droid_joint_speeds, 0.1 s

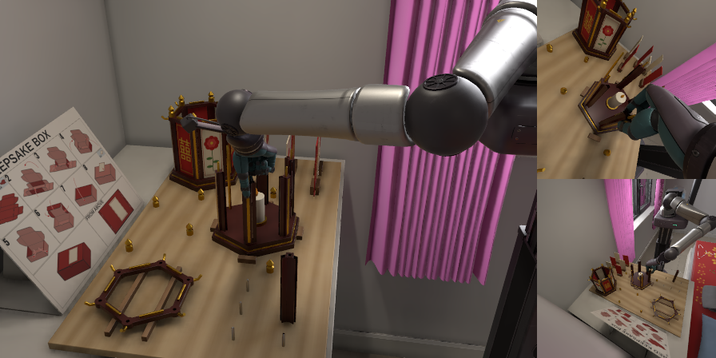R joints -58 103 -79 85 67 65 77, 546 14 180, 0 2 -100, -8 -100 -2, 4, tips 15 32 125, 16 57 126, 6 45 63, -10 42 57, -21 39 54. Torso joints 968. Base. Camera 382 906 696, 12 -87 -48, -99 -13 0

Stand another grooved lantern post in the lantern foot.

[0.00, 0.02, 0.02, 0.01, 0.02, -0.02, 0.00, 0.94, 0.000, -0.021, 0.000, -0.002, 0.031, -0.002, 0.000, 0.000, 0.000, 0.000, 0.000, 0.000, 0.000, 0.000, 0.000, 0.000, 0.000, 0.000, 0.00]
